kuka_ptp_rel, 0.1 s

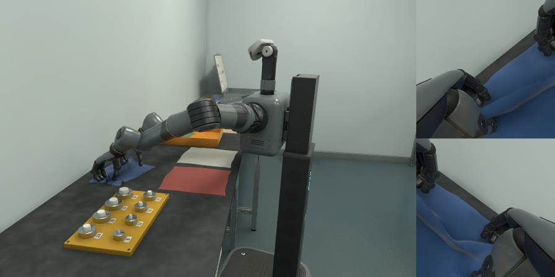R joints 84 -2 -78 60 46 -63 75, 605 265 16, 1 8 -100, 97 26 3, 66, tips 18 -6 123, 26 76 125, 6 77 124, -15 77 121. L joints 53 102 -76 112 64 -30 53, 574 441 17, 5 -7 -100, -99 -13 -4, 32, tips 18 -25 123, 26 -74 125, 6 -73 125, -15 -75 121. Torso joints 566. Base. Camera -244 1351 523, 37 -88 -28, -92 -39 2

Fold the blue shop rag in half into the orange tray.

R: PTP_REL {A1 0.56, A2 0.02, A3 -0.70, A4 -0.23, A5 0.86, A6 0.43, A7 0.20}
R: GRIP(30.8)
R: SET_thumb({thumb_x 1.0, thumb_y 10.3, thumb_z -1.2})
R: SET_index({index_x -0.1, index_y -6.3, index_z -1.0})
R: SET_middle({middle_x 0.0, middle_y -3.7, middle_z -0.2})
L: PTP_REL {A1 0.14, A2 -0.55, A3 0.01, A4 -0.65, A5 0.33, A6 -0.14, A7 -0.42}
L: GRIP(26.8)
L: SET_thumb({thumb_x 1.0, thumb_y -6.2, thumb_z -1.7})
L: SET_index({index_x -0.9, index_y 3.8, index_z -0.9})
L: SET_middle({middle_x 0.0, middle_y 2.4, middle_z -0.8})
